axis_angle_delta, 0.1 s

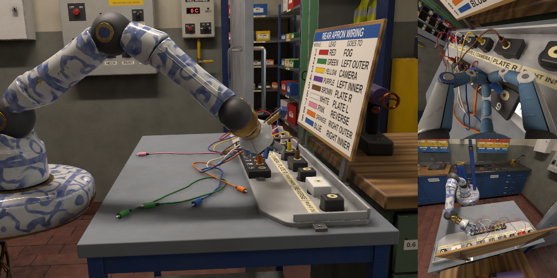R 705 70 934, 42 75 -51, -1 -56 -83, 7, tips 0 -11 132, 12 4 134, -11 4 133. Base. Camera 512 -970 1203, 3 97 -22, 100 -4 -3

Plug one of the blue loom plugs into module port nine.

position: -0.3 0.3 -1.2; rotation: -0.62 0.44 0.64 0.1; gripper: 0.0; thumb: 0.0 0.1 -0.1; index: -0.7 -0.1 -0.3; middle: 0.6 -0.1 -0.3
base: 0.0 0.0 0.0
